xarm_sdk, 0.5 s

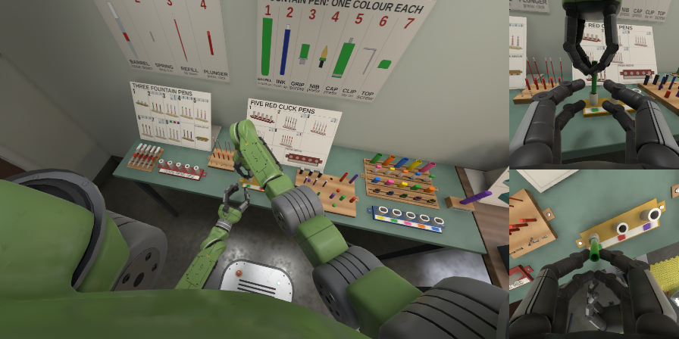R 507 143 104, 0 0 -100, -38 -92 0, 8, tips 18 -11 147, 18 13 146, -18 6 145, -18 -6 145. L 431 150 77, 99 -16 -2, -16 -99 0, 26, tips 18 21 147, 18 -21 147, -18 -21 147, -18 21 147. Base. Camera 99 16 830, 51 11 -86, 22 -98 0
right.set_servo_cartesian([506.5, 143.2, 104.0, -180.0, 0.0, -22.6])
right.set_gripper_position(55)
right.move_thumb(18.4, -10.9, 146.7)
right.move_index(18.4, 13.2, 146.4)
right.move_middle(-18.4, 6.3, 144.6)
right.move_ring(-18.4, -6.3, 144.6)
left.set_servo_cartesian([431.0, 149.6, 77.0, 174.6, -88.8, -3.6])
left.set_gripper_position(174)
left.move_thumb(18.4, 20.8, 146.7)
left.move_index(18.4, -21.0, 146.6)
left.move_middle(-18.4, -20.9, 146.7)
left.move_ring(-18.4, 21.1, 147.0)
base.move(0.0, 0.0, 0.0)

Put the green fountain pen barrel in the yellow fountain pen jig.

right.set_servo_cartesian([505.8, 143.0, 96.3, -179.9, 0.0, -22.6])
right.set_gripper_position(0)
right.move_thumb(18.4, -3.8, 143.8)
right.move_index(18.4, 2.3, 142.5)
right.move_middle(-18.4, 2.0, 142.6)
right.move_ring(-18.4, -2.0, 142.7)
left.set_servo_cartesian([431.0, 149.5, 77.1, 175.8, -88.8, -4.8])
left.move_thumb(18.4, 21.4, 146.3)
left.move_index(18.4, -21.1, 146.9)
left.move_middle(-18.4, -21.3, 147.0)
left.move_ring(-18.4, 21.4, 147.1)
base.move(0.0, 0.1, 0.0)
